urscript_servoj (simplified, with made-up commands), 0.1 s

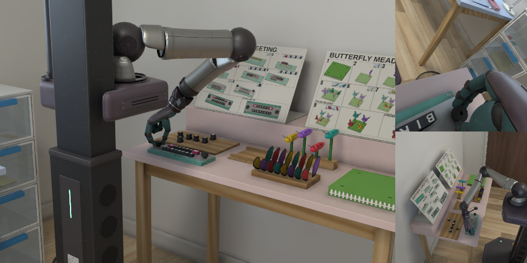R joints 35 92 58 100 126 -48 93, 383 158 33, 0 0 -100, -60 80 0, 14, tips 5 32 123, 24 59 124, 9 63 125, -10 41 57, -21 40 52. Torso joints 777. Base. Camera -999 -1054 589, 77 58 -27, 60 -80 2
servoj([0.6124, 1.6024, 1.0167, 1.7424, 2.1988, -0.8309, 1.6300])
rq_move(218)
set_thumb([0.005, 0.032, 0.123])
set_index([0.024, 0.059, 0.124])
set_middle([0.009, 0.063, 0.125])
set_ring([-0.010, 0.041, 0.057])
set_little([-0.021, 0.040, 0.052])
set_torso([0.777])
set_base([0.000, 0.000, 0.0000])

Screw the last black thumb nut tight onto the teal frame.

servoj([0.6626, 1.5618, 0.9625, 1.8296, 2.1767, -0.6098, 1.8491])
rq_move(255)
set_thumb([0.025, 0.069, 0.105])
set_index([0.022, 0.046, 0.118])
set_middle([0.005, 0.043, 0.115])
set_little([-0.021, 0.041, 0.052])
set_base([0.000, 0.000, 0.0002])
